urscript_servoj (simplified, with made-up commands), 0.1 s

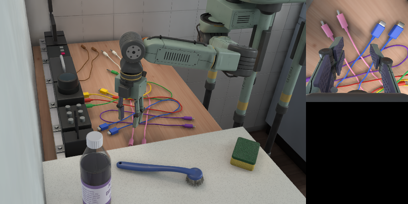R joints -80 104 81 87 -104 -99 -53, 677 314 73, 0 0 -100, 70 -72 0, 47. Torso joints 577. Base. Camera 930 1130 714, -31 -77 -56, -94 33 7
servoj([-1.3929, 1.8227, 1.4156, 1.5108, -1.8158, -1.7335, -0.9288])
rq_move(155)
set_torso([0.577])
set_base([0.000, 0.000, 0.0000])

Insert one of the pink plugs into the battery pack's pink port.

servoj([-1.4729, 1.8296, 1.4287, 1.5062, -1.8217, -1.7224, -1.1212])
